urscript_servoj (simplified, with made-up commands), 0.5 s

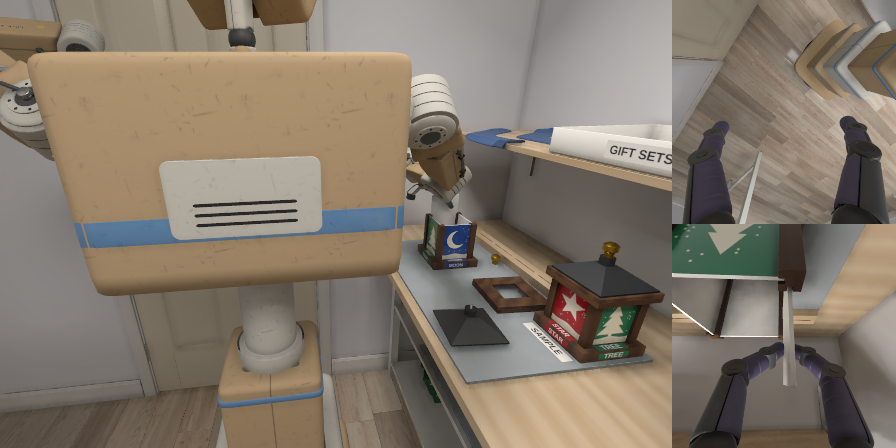R joints 46 33 -36 61 18 -97 -11, 499 -578 187, 4 -70 -71, 100 1 4, 0, tips 0 -6 146, 0 8 146. L joints 138 56 -114 136 -84 30 -150, 274 331 337, -1 0 -100, -72 -70 1, 126, tips 0 75 146, 0 -74 147. Torso joints 598. Base. Camera -535 -62 543, 93 -11 -36, -13 -99 -1
right: servoj([0.8059, 0.5704, -0.6208, 1.0704, 0.3106, -1.6859, -0.2002])
right: rq_move(255)
right: set_thumb([0.000, -0.006, 0.146])
right: set_index([0.000, 0.008, 0.146])
left: servoj([2.4059, 0.9722, -1.9832, 2.3669, -1.4574, 0.5230, -2.6143])
left: rq_move(0)
left: set_thumb([0.000, 0.075, 0.146])
left: set_index([0.000, -0.074, 0.147])
set_torso([0.598])
set_base([0.000, 0.000, 0.0000])

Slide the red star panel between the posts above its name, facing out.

right: servoj([0.7727, 0.4944, -0.6228, 0.8883, 0.3107, -1.5132, -0.1399])
right: set_thumb([0.000, 0.010, 0.138])
right: set_index([0.000, -0.015, 0.134])
